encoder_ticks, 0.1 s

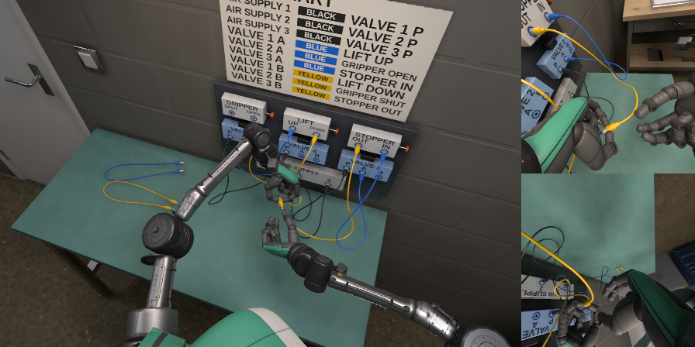R joints 116 37 -91 123 57 -44 -82, 512 89 248, 89 46 1, -26 52 -81, 28, tips 15 25 124, 24 68 126, 6 69 125, -10 40 66, -22 39 59. L joints 106 25 -68 56 105 -101 -14, 574 107 224, -44 7 -89, -46 83 30, 2, tips 18 -34 106, 18 -57 108, 6 -45 64, -10 -43 57, -22 -42 51. Torso joints 181. Base. Camera 42 -32 1104, 56 20 -80, 34 -94 -1
3369,2465,1011,3452,2692,1547,1116,28,15,25,124,24,68,126,6,69,125,-10,40,66,-22,39,59,3256,2328,1279,2686,3243,900,1894,2,18,-34,106,18,-57,108,6,-45,64,-10,-43,57,-22,-42,51,181,0,0,2048

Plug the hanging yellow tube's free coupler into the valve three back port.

3372,2457,1004,3415,2741,1580,1054,28,15,25,124,24,68,126,6,68,126,-10,40,66,-22,39,59,3256,2327,1279,2684,3242,899,1892,0,19,-37,104,19,-53,106,6,-45,64,-10,-43,57,-22,-42,50,181,0,0,2048
